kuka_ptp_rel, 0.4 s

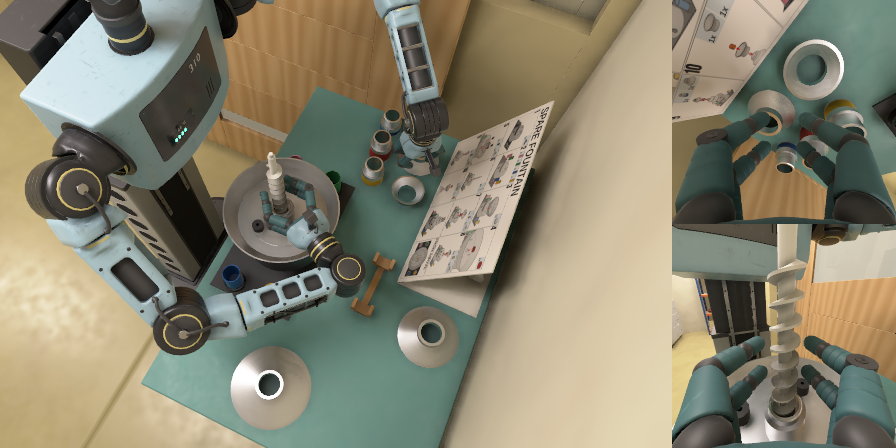R joints 41 22 -64 78 133 -105 -8, 275 -4 218, -89 46 0, 46 89 2, 39, tips 18 -27 131, 19 28 131, -19 27 131, -19 -27 131. L joints 90 43 -115 92 -99 77 -85, 485 270 112, -3 24 -97, -73 -67 -14, 29, tips 18 23 131, 19 -22 131, -19 -22 131, -19 22 131. Torso joints 738. Base. Camera 570 -400 1143, -16 38 -91, 91 42 1

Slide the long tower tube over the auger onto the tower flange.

R: PTP_REL {A1 1.85, A2 -0.96, A3 0.57, A4 -4.59, A5 0.43, A6 -3.11, A7 -1.18}
R: GRIP(44.4)
R: SET_thumb({thumb_x -1.0, thumb_y 0.7, thumb_z 0.1})
R: SET_middle({middle_x 0.0, middle_y -1.4, middle_z 0.0})
R: SET_ring({ring_x 0.0, ring_y 1.2, ring_z 0.1})
L: PTP_REL {A1 0.76, A2 -0.03, A3 -0.85, A4 1.73, A5 -0.63, A6 2.05, A7 -0.67}
L: GRIP(51.5)
L: SET_thumb({thumb_x 0.1, thumb_y 13.4, thumb_z 0.0})
L: SET_index({index_x 0.0, index_y -13.4, index_z 0.0})
L: SET_middle({middle_x 0.0, middle_y -14.3, middle_z -0.1})
L: SET_ring({ring_x 0.0, ring_y 13.1, ring_z -0.1})
